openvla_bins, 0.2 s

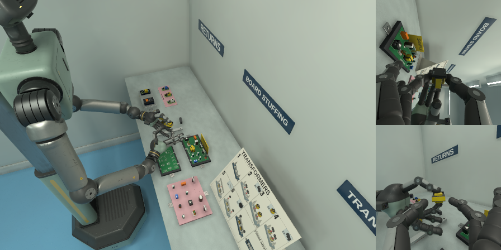R -121 28 1296, 36 -81 47, 93 26 -26, 41, tips 0 -30 145, 23 103 129, 0 29 147, -23 103 129. L -112 -6 1329, 92 29 -28, 2 -73 -68, 21, tips 0 21 144, 23 -77 145, 0 -18 147, -23 -77 145. Base. Camera 1125, 0 -68 -73

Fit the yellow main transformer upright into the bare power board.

130 125 132 128 128 128 82 128 128 128 128 128 128 128 128 128 128 128 128 128 128 128 128 128 128 13 128 128 128 128 128 128 128 128 128 128 128 128 128 128 128
